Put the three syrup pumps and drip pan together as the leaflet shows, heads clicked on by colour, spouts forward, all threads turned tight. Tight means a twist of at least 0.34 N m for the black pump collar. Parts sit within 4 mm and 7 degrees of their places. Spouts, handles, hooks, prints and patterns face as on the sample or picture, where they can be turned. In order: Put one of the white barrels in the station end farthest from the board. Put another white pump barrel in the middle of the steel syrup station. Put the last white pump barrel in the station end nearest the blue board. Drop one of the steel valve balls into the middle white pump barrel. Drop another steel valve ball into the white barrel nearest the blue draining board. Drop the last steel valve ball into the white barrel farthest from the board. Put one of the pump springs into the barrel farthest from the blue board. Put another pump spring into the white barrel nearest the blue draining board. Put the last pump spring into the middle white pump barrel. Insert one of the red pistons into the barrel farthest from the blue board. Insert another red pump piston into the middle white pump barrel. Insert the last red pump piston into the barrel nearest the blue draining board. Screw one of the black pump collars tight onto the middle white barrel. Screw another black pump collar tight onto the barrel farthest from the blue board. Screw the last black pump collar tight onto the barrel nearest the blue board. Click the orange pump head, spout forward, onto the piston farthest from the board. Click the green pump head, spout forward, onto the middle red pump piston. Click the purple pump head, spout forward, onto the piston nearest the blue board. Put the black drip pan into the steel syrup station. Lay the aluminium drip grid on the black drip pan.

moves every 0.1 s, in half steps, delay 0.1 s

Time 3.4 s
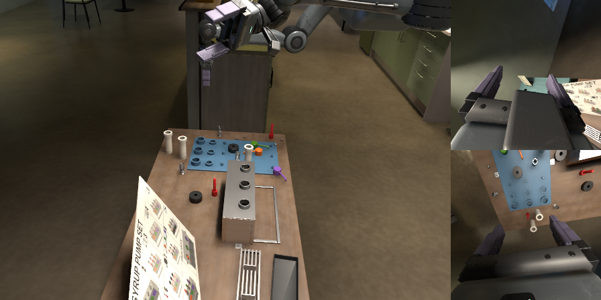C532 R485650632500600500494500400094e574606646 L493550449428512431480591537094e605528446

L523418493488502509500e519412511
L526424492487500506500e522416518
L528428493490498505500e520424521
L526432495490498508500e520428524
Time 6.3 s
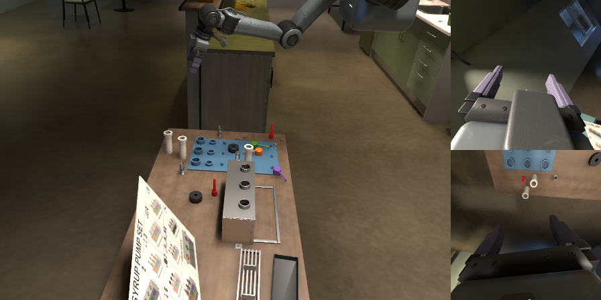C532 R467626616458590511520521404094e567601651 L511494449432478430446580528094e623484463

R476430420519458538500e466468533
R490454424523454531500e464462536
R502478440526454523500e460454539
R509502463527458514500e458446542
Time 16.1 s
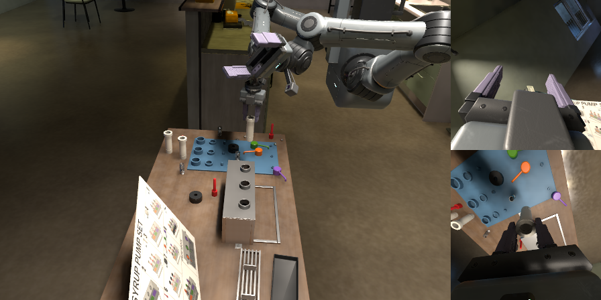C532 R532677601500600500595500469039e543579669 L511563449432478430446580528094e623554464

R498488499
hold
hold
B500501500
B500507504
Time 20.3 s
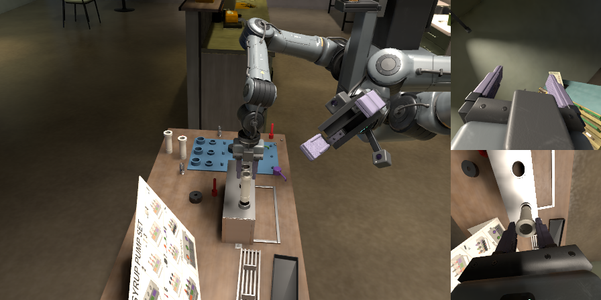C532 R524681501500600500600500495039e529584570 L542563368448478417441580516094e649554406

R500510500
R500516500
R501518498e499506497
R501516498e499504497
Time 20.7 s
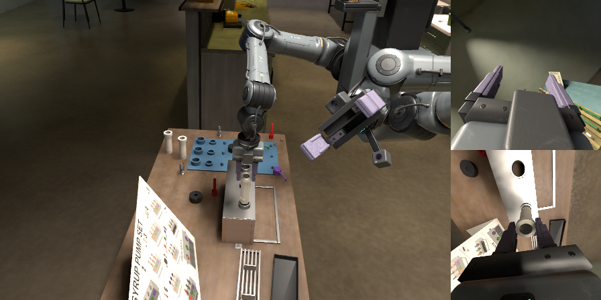C532 R524683501500600500600500495039e529585570 L542563368448478417441580516094e649554406

R500512500e499504497
R500508500
hold
R500500500
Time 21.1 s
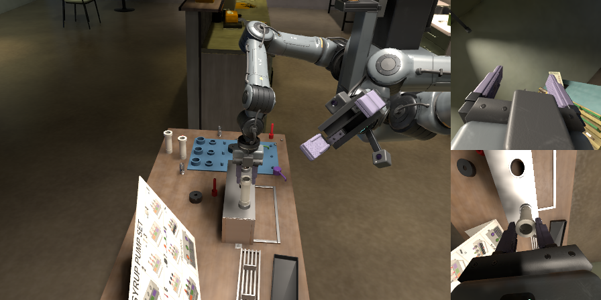C532 R524686501500600500600500495039e529586569 L542563368448478417441580516094e649554406

hold
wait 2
R500508500
R500518500
R500534500
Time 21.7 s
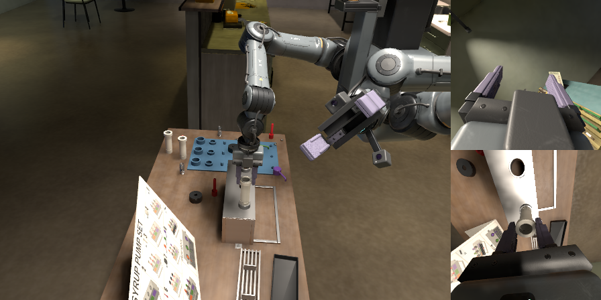C532 R524687501500600500600500495039e529587569 L542563368448478417441580516094e649554406

R500548500
R500556500
R502558501
R500554500
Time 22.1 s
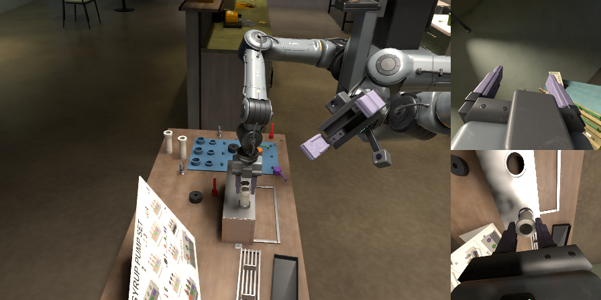C532 R524699501500600500600500495039e528596567 L542563368448478417441580516094e649554406

R500546500e500522493
R500532500
R500520500
R500510500
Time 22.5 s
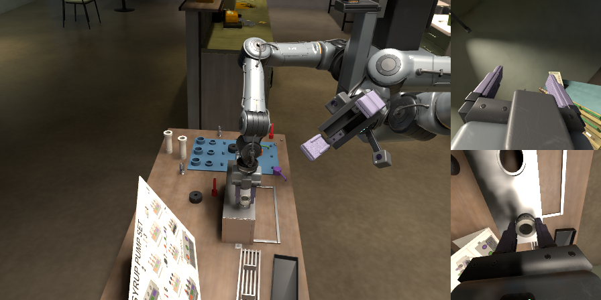C532 R524707501500600500600500495039e528600565 L542563368448478417442580516094e649554406

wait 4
R499500502
hold
hold
hold
R500500500500500500514
hold
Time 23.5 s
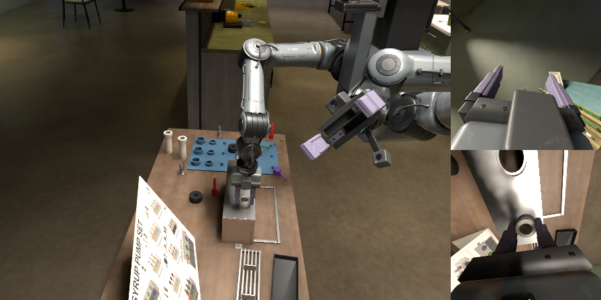C532 R524707501500600500600500495039e528600565 L542563368448478417441580516094e649554406

hold
hold
hold
hold
R502494501
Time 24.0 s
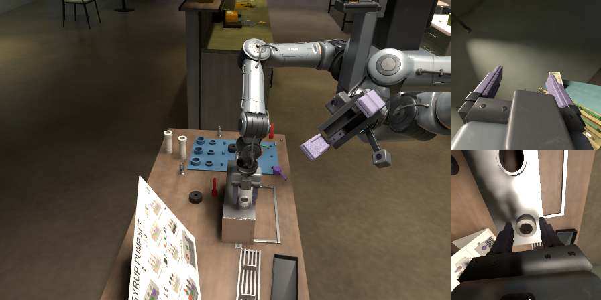C532 R524707501500600500600500495053e528600565 L542563368448478417441580516094e649554406

R502484501
R495474509
R487468520
R478474536500500500504
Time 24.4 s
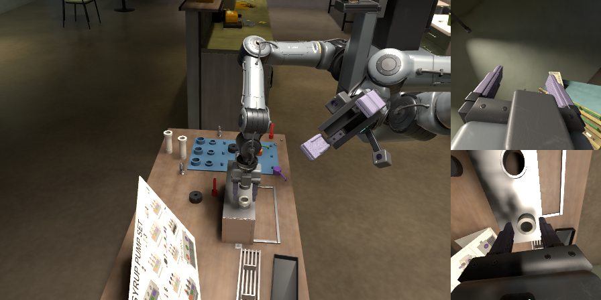C532 R523702504500600500600500495053e527597568 L542563368448478417441580516094e649554406

R470490552504496500500
R462500570507494500500e493484542
R452504586507494500500e492484556
R447506594506494501500e493486561
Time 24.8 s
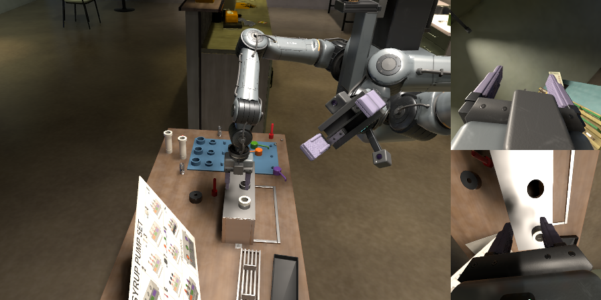C532 R516701516500600503600500498057e526594575 L542563368448478417441580516094e649554406

R448508597506494501500e495490558
R445508598507494500500e498490557
R443506597507494500500e500492554
R446506596506494501500
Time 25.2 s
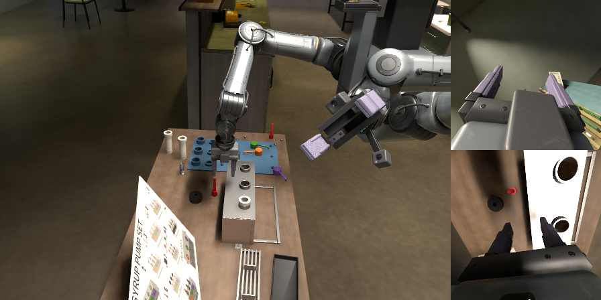C532 R502703540499600509600501503057e525592591 L542563368448478417442580516094e649554406

R446506596506494501500e501510557
R445508598507494500500e501522559
R446508596507494500500e503522556
R448506597506494501500e505518550
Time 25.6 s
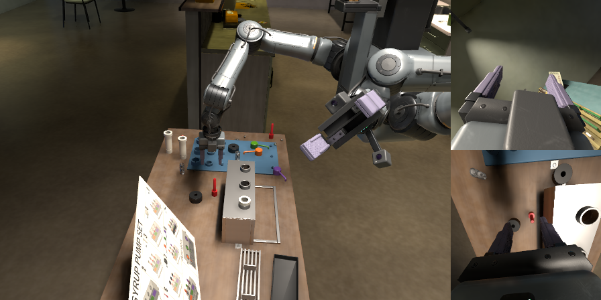C532 R491704559499599513600500507057e525594601 L542563368448478417441580516094e649554406

R445506598506494501500e507518546
R445508598507494500500e506518536
R448506597507494500500e506512529
R444504595506494501500e506518529
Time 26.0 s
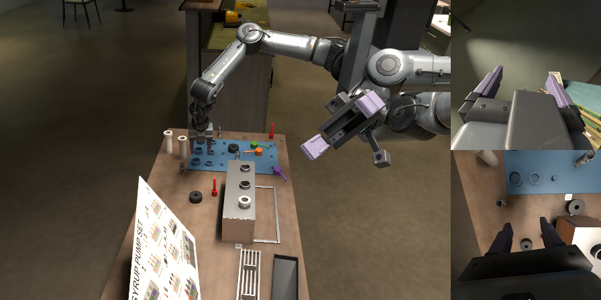C532 R478706583498598518599500513057e526598612 L542563368448478417441580516094e649554406

R446508596506492501500
R446508596508494502500e503524518
R444506595508494502500e501528510
R452506586506494501500
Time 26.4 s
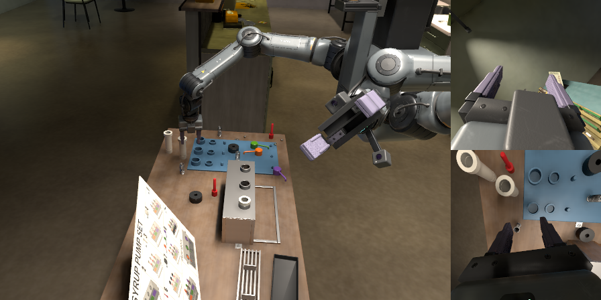C532 R466707604496597523598500518057e527604616 L542563368448478417441580516094e649554406

R461504572504494500500
R469502551504496500500e498524492
R481502531
R491502515
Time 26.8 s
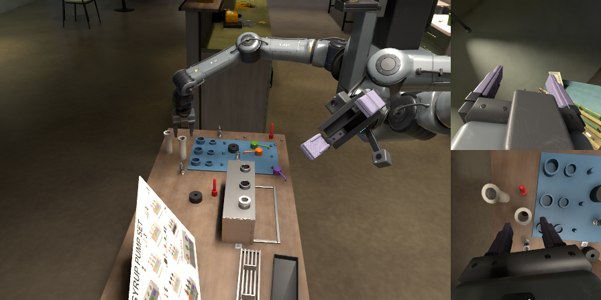C532 R459708616495597525598500520057e527608615 L542563368448478417441580516094e649554406

hold
hold
hold
hold
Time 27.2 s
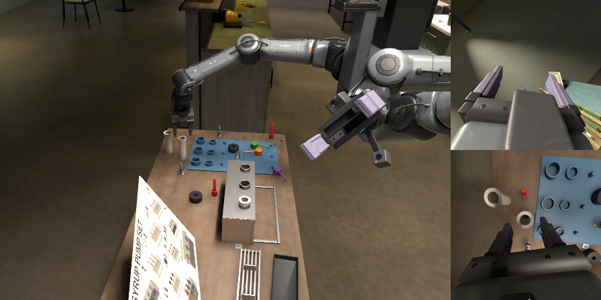C532 R458708617495597525598500520057e527609614 L542563368448478417441580516094e649554406

hold
R499508502
R498518503
R497528505
R496534507
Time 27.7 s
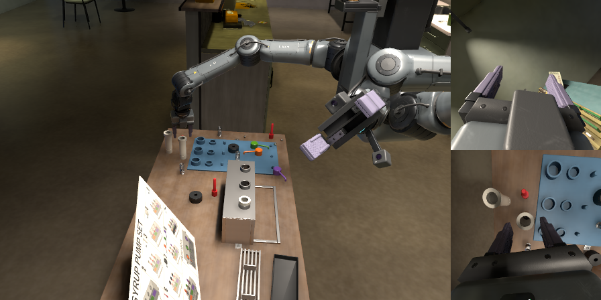C532 R458711618495597525598500520057e526610614 L542563368448478417441580516094e649554406

R498532508
R499522506e504526498
R499510502
hold
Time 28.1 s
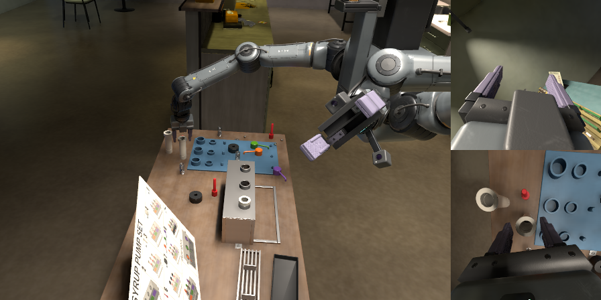C532 R458717619495597525598500520057e526616611 L542563368448478417442580516094e649554406

hold
R500500500500500500476
hold
hold
hold
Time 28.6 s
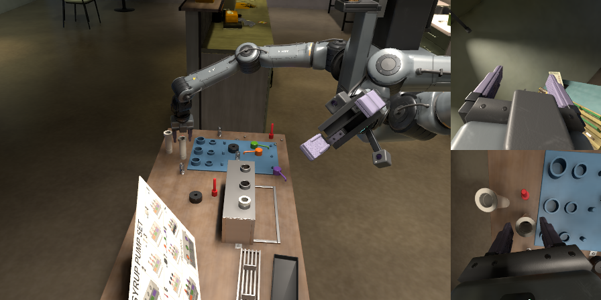C532 R458717619495597525598500520049e526617612 L542563368448478417441580516094e649554406

hold
hold
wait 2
R500490500
R500478500
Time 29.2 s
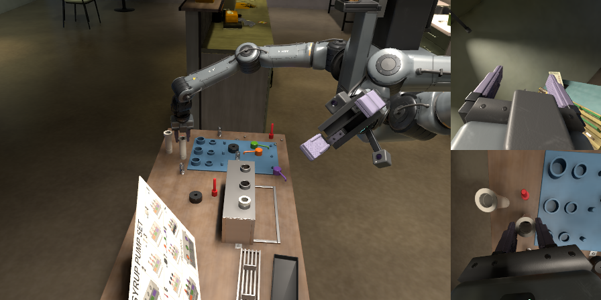C532 R458716619495597525598500520040e527616612 L542563368448478417441580516094e649554406

R501462498
R507454493
R514458481
R524466468
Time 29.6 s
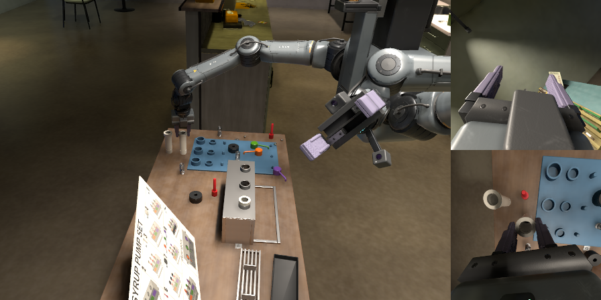C532 R459707617495597525598500520040e527610617 L542563368448478417441580516094e649554406

R538466450
R546464437
R552462426e506464513
R558462421e503452499
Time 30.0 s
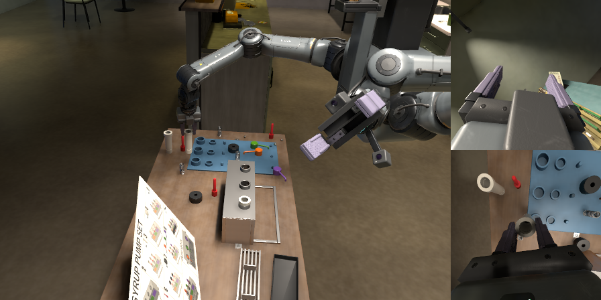C532 R469699604494597525598500520040e529602621 L542563368448478417441580516094e649554406

R561464420e500450488
R561466420e497452477
R561466420e498446468
R559466419e498454466
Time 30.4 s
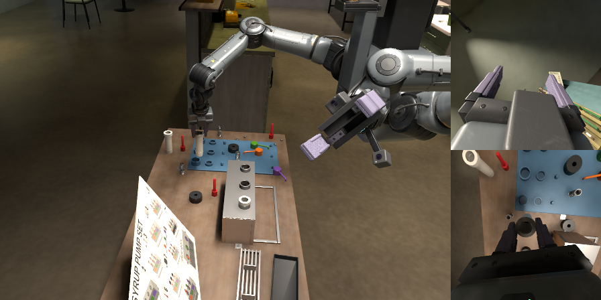C532 R482691586495597525598500520040e529591617 L542563368448478417441580516094e649554406

R559468419e497458458
R560468417e501446449
R559468419e501450444
R561470420e502464447
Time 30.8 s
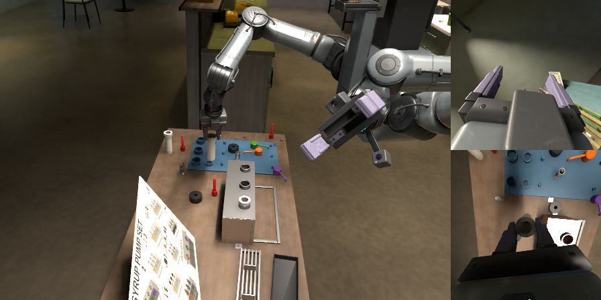C532 R494685570495597525598500520040e529583610 L542563368448478417441580516094e649554406

R560474417e504464439
R560476417500500500500e505468435
R561480415e504478437
R563486417e511474429
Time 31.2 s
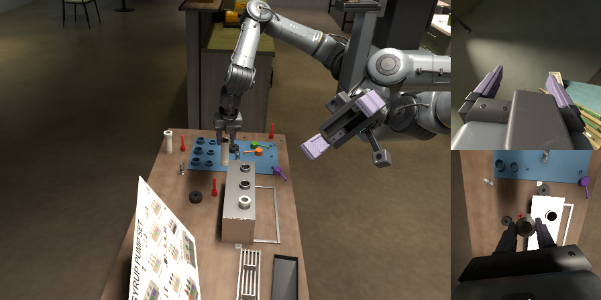C532 R508679552495597526598500520040e530575596 L542563368448478417441580516094e649554406

R562488418e513478426
R558492421e509492433
R548502433
R536514452
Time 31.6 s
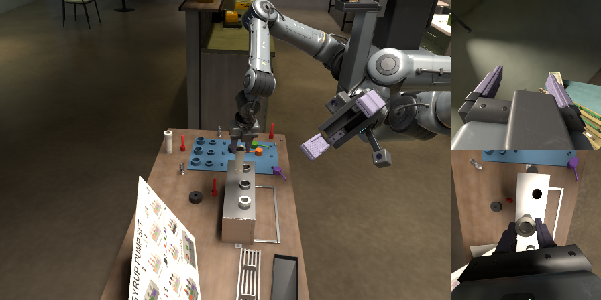C532 R521677535495597526598500520040e532571581 L542563368448478417441580516094e649554406

R522516471
R511512486
R503508495
hold
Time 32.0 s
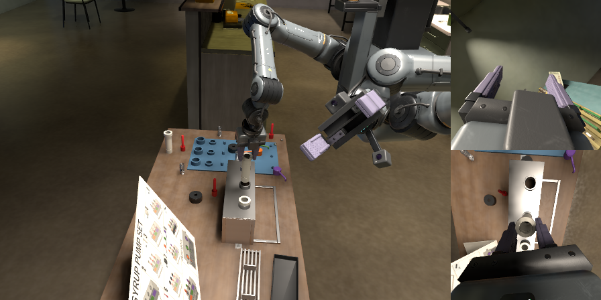C532 R525681529495597525598500520040e531574574 L542563368448478417441580516094e649554406

hold
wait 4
R500504500
R501510498
R501516498
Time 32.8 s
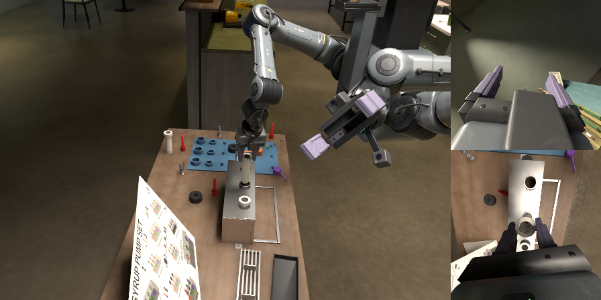C532 R525681529495597525598500520040e531575574 L542563368448478417441580516094e649554406

R500518500
R500516500
R500512500
hold
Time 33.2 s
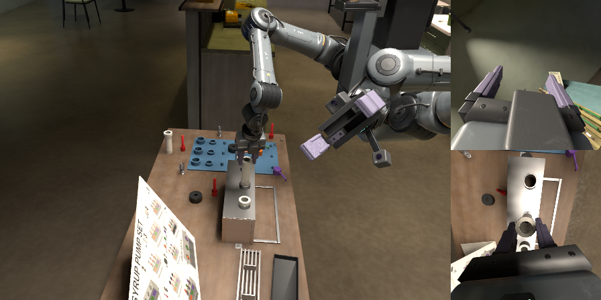C532 R525685529495597525598500520040e531577573 L542563368448478417441580516094e649554406

hold
R500500500
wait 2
R500508500
R500518500
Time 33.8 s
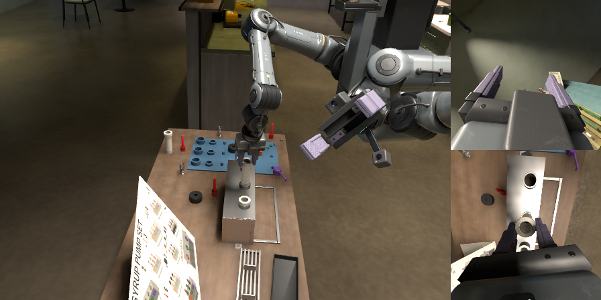C532 R525686529495597525598500520040e530578573 L542563368448478417441580516094e649554406

R500532500
R500546500
R500554500e495530485
R500556500
